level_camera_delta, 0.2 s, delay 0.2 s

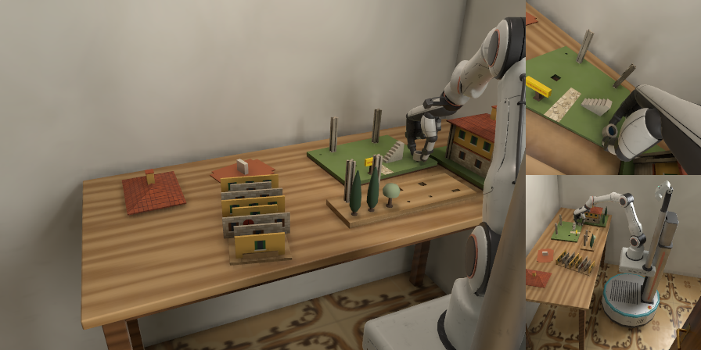R 470 571 1233, 1 100 -1, -34 2 94, 15, tips 21 40 176, 22 88 178, 9 64 89, -15 61 80, -31 60 72. Base. Camera 621, -1 46 89, 100 3 0

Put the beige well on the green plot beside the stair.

R500503500500500500485t501511497i501490497m500500500r500500500l501500500
